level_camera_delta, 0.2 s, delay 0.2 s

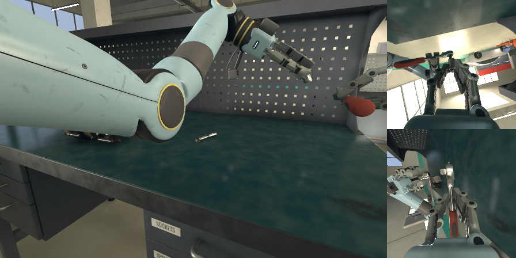R 292 46 381, -68 45 58, 39 89 -23, 7. L 248 -6 457, 82 53 -23, 42 -27 87, 12. Head 26 16. Camera 202, 0 27 96, 100 0 0

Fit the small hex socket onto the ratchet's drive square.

R506518485515488474493 L523482460508521492488
